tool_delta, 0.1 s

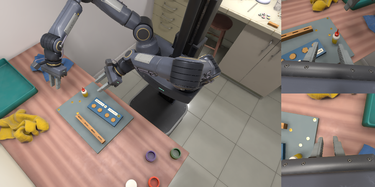R -391 737 467, -19 91 -38, -89 1 45, 24. L -169 719 462, -76 59 -29, -34 3 94, 49. Base. Camera 841, 5 86 50, 100 -5 0

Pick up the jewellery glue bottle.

R500500500500500500500 L492530522504501493500 B500500500
